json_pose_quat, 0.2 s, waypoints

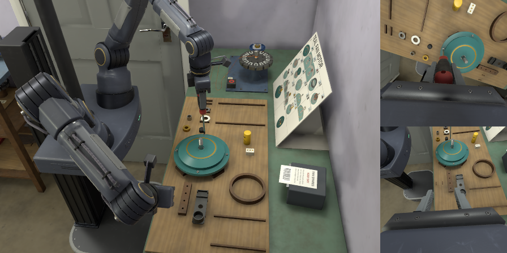R 389 -419 212, 1 71 -71, 100 -2 0, 50. L 452 -18 209, -1 0 -100, 27 -96 0, 32. Base. Camera 605 -986 958, -15 74 -66, 99 15 -6
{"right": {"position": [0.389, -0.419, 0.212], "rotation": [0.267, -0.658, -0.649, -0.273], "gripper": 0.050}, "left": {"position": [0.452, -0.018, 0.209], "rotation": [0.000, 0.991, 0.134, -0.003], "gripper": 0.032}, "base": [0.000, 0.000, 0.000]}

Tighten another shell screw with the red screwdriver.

{"left": {"position": [0.454, -0.019, 0.209], "rotation": [0.000, 0.928, 0.373, -0.003], "gripper": 0.000}}
